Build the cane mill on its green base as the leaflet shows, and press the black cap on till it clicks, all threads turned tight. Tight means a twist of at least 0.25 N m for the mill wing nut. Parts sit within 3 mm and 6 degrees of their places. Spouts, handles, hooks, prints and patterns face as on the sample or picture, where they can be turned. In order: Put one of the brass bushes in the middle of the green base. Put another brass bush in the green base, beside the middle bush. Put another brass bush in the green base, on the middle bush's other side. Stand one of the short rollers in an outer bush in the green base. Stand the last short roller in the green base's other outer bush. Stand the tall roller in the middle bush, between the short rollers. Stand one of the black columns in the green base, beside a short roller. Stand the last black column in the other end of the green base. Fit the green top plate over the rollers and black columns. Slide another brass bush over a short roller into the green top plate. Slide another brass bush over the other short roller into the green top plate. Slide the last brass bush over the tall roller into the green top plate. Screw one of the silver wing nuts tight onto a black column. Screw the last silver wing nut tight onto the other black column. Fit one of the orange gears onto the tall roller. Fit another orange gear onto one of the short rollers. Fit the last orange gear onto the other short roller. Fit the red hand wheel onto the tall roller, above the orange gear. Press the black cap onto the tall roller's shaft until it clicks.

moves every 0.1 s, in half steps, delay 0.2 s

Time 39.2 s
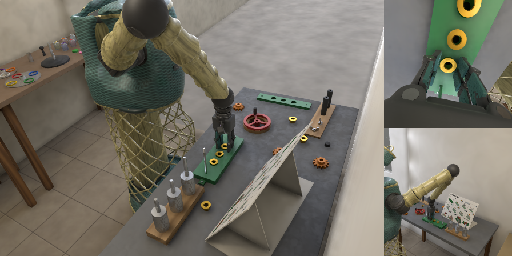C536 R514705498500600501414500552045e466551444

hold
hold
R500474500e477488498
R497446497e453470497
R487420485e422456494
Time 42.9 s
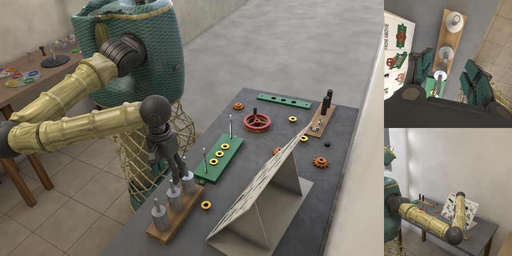C536 R465666423500600500416500554068e347628430

R511530494e505480496
R507546496e499480498
R503556500e498494501
R498562501e495510504
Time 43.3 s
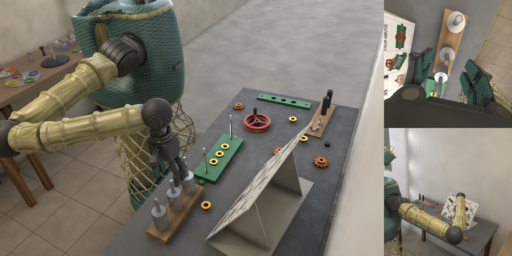C536 R466670422500600500416500554068e347624430

R500560500e500512503
R501552502
R501540502
R500522503
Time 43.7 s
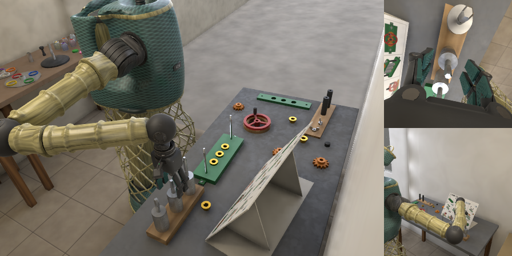C536 R466684422500600500416500554068e347626430

hold
hold
R500498500500500500460
R500498500500500500460
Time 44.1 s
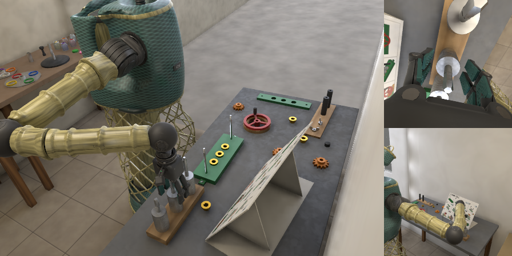C536 R466688422500600500416500554068e346626430

R501500502500500500460
R501500502500500500460
R501500502500500500490
R501500502500500500490
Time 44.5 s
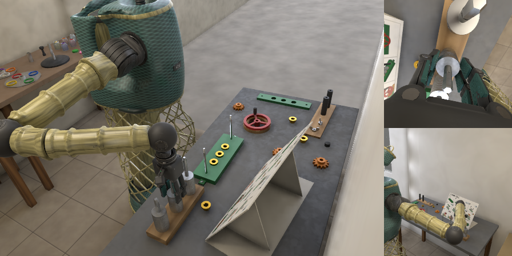C536 R466688422500600500416500554046e346626430

R501500502500500500490
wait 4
R501476502
R503448503
R510416502
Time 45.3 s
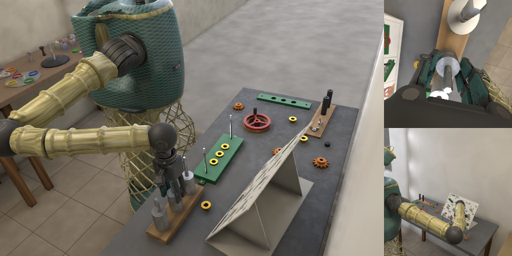C536 R466687422500600500416500554046e346626430

R519392505
R536386509
R553392514
R569404518
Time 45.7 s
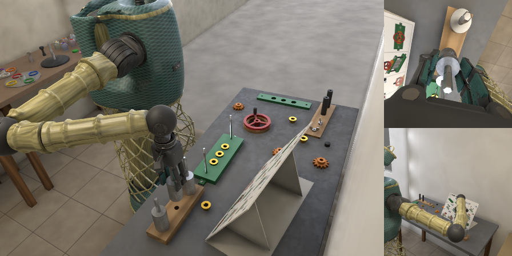C536 R470668422500600501416500554046e351618428

R580410525
R586422535
R589432546
R588446560
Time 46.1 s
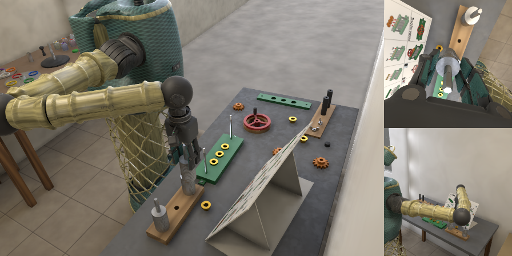C536 R485651426500600501416500554046e366592423

R581460573
R564478587e565448501
R545494595e555464501
R522514599e544470503
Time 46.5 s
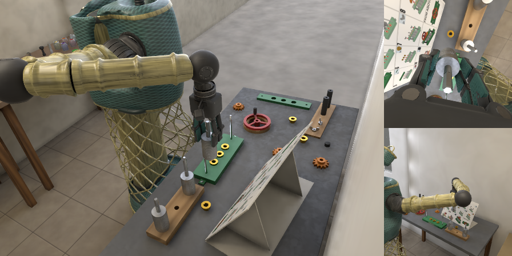C536 R503643445499600499416500554046e385572423

R503528596
R491542596503498500500
R488550595
R486568581e537502495
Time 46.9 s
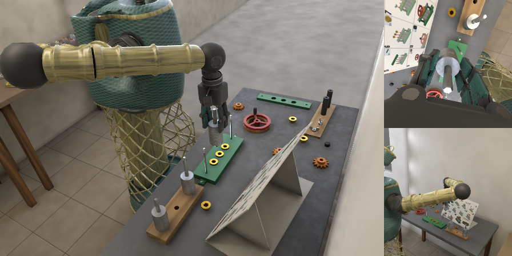C536 R504649462500600500415500553046e394567423

R486582561e538514489
R488594533e540524488
R493596514
R498580507
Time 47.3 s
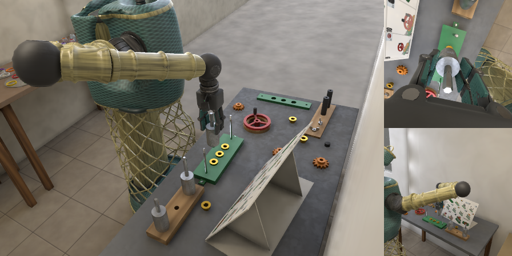C536 R502667475499600500415499553046e402568422

R498556504
R498526501
R500504500
hold
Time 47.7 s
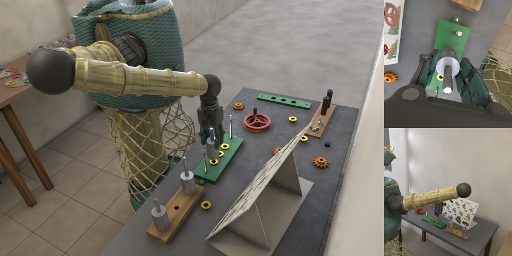C536 R501681476499600501415499553046e408572420

hold
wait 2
R500494503
R498494504
hold
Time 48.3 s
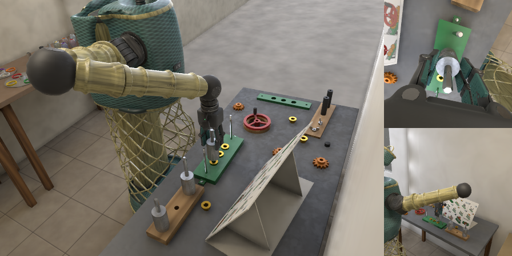C536 R501681476499600501415499553046e408572420

hold
hold
R503498500
R503502500
R502506499
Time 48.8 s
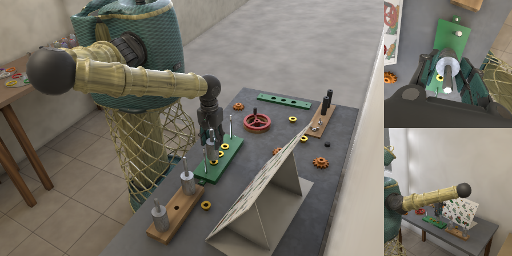C536 R501681476499600501415499553046e408572420

R500506500
R498502501
R500498503
hold
